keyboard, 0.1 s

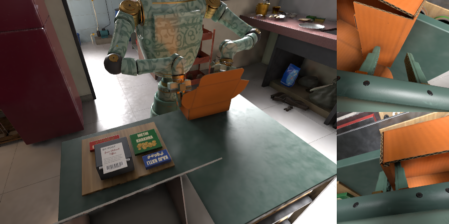R 57 557 784, 11 94 -33, 94 1 35, 9. L 275 506 842, -12 84 -52, 88 33 34, 50. Base. Camera 1412, -1 61 79, 100 2 0

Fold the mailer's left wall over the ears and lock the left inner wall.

R> x9 L> d1 f7 s4 k1 q1 l6 x7
